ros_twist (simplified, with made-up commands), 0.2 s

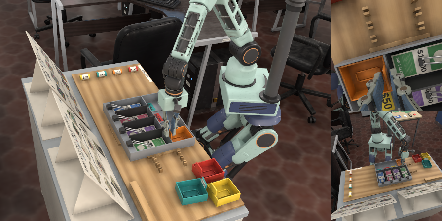R 346 337 79, 0 0 -100, 92 40 0, 15. Base. Camera 453 1570 1103, -6 -80 -60, -100 2 7

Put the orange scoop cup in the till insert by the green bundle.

twist: {linear: {x: 0.000, y: 0.000, z: 0.005}, angular: {x: 0.00, y: 0.00, z: 0.00}}
gripper: {position: 0.017}
cmd_vel: {linear: {x: 0.000, y: 0.000}, angular: {z: 0.00}}
